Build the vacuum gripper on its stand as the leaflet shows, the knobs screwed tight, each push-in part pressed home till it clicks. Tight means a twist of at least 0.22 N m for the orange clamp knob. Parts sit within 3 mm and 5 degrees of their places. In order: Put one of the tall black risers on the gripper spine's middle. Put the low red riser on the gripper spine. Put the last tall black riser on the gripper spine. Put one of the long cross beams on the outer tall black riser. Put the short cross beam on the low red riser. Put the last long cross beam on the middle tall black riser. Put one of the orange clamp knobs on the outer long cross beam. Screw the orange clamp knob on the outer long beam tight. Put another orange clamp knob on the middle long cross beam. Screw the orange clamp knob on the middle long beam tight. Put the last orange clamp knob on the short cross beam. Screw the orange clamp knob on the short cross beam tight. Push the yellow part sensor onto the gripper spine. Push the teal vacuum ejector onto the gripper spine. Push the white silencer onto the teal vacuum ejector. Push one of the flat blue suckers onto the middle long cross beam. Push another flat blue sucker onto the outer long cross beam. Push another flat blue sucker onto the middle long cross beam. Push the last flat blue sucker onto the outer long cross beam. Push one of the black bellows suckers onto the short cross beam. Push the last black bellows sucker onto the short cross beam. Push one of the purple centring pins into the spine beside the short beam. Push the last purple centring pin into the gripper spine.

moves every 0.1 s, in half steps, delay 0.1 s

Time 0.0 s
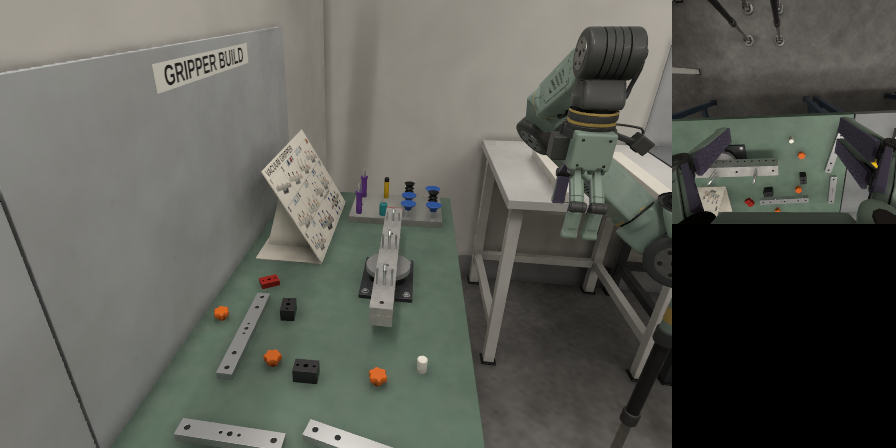C527 R595580410500600500478500402120e616563486

hold
R500494500
R500480500e500482500
R500466500e500464500
R500458500e500454502
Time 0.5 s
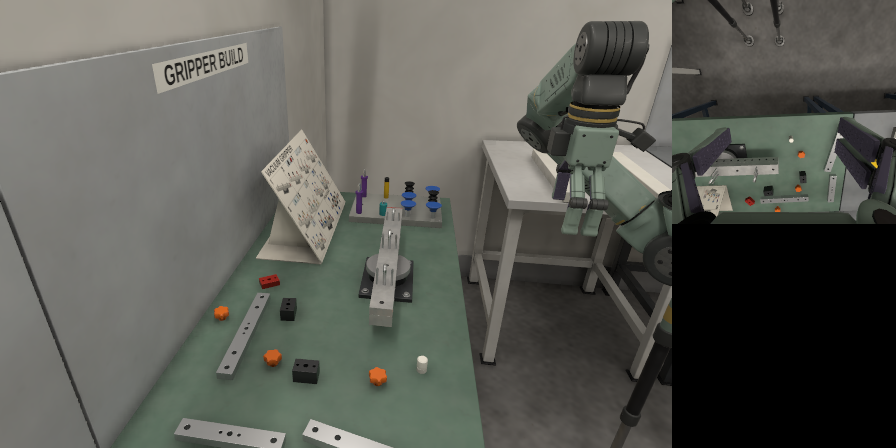C527 R595577410500600500478500402120e616562486

R500466500e498464502
R500480500e498478500
hold
hold
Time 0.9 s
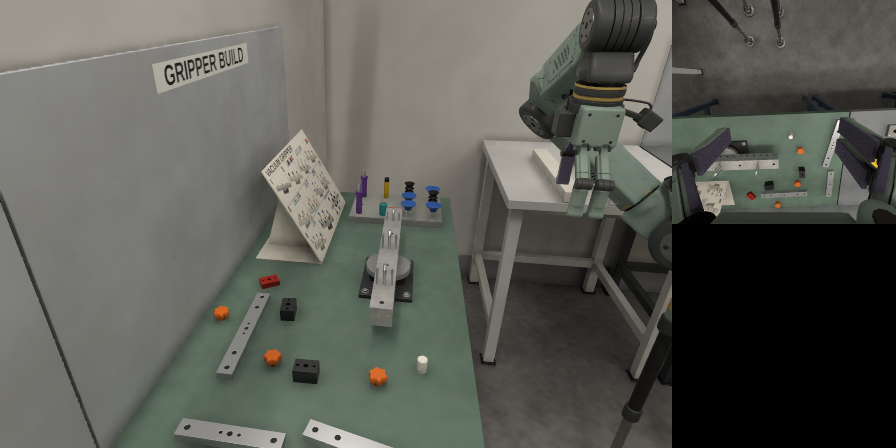C527 R595571410500600500478500402120e616554486

hold
B504502499
B512506496
B523511493
B535517490
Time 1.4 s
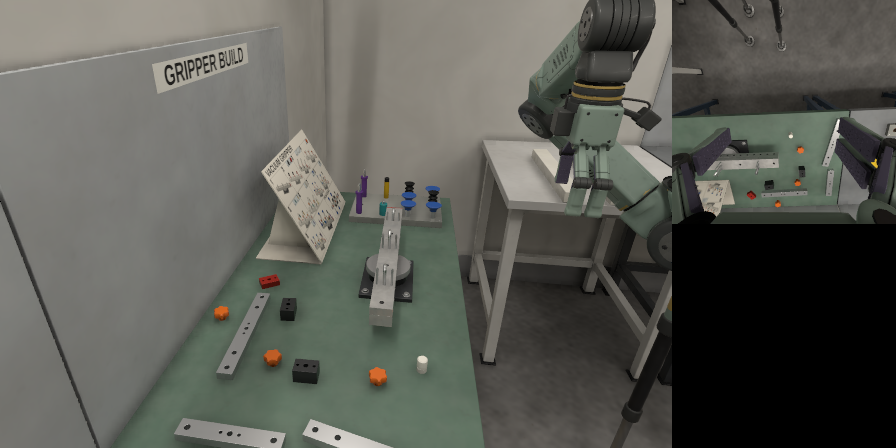C527 R594571410500600500478500402120e614554486

B545521487
B552525485
B559527483
B562529482
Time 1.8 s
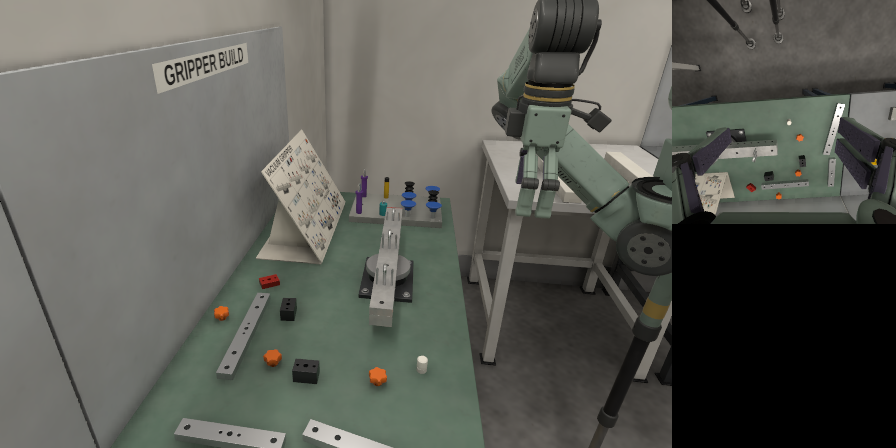C527 R571571411500600500474500403120e592554486

B561529482
B561529482
B556526484
B550523486
